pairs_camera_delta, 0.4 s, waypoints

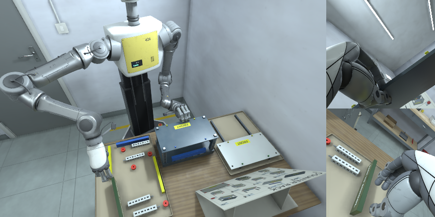R -241 272 740, 3 70 71, 28 68 -68, 37, tips 14 24 135, 25 77 136, 7 77 136, -11 43 72. L 118 73 917, 29 73 -62, 6 63 77, 0, tips 14 -27 137, 22 -43 118, 6 -43 117, -11 -41 115. Base. Camera 871, -2 -71 -71

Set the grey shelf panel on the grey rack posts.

R: position x=+0 y=+0 z=+0 grip=+1 thumb thumb_x=+0 thumb_y=+0 thumb_z=+0 index index_x=+0 index_y=+1 index_z=+1 middle middle_x=+0 middle_y=+0 middle_z=-1 ring ring_x=+0 ring_y=+0 ring_z=+0 | L: position x=+0 y=+7 z=+7 rotation rx=-0.3 ry=+0.0 rz=+0.1 thumb thumb_x=+8 thumb_y=-40 thumb_z=-14 index index_x=+0 index_y=+10 index_z=-9 middle middle_x=+1 middle_y=+8 middle_z=-6 ring ring_x=+0 ring_y=+3 ring_z=-2 | base forward=+0 left=+0 turn_left=+0.0
